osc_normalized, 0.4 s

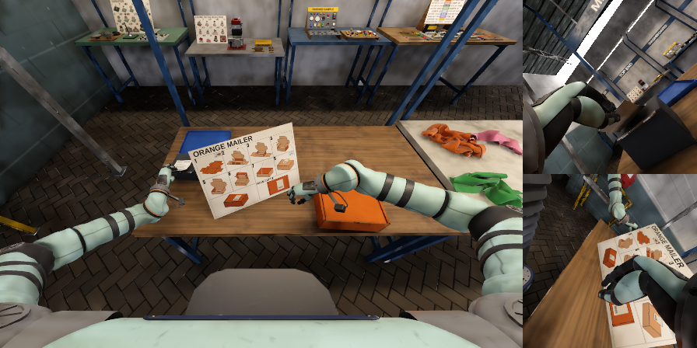R 385 -126 950, 2 8 -100, 23 97 8, 6, tips 13 30 105, 18 49 105, 3 49 105. L 552 371 920, 78 6 -63, -62 -5 -78, 0, tips 13 -35 104, 17 -43 105, 4 -44 105. Base. Head 0 50. Camera 80 0 1497, 62 0 -79, 0 -100 0

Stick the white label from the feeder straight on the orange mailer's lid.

[0.002, 0.000, -0.001, 0.000, 0.000, 0.000, 0.84, 0.000, 0.000, 0.000, 0.000, 0.000, 0.000, 0.000, 0.000, 0.000, -0.191, 0.032, 0.285, 0.000, 0.000, 0.000, 1.00, 0.006, -0.033, -0.013, -0.005, 0.013, -0.006, 0.000, 0.009, -0.010, 0.000, 0.000, 0.000, 0.000, 0.000]
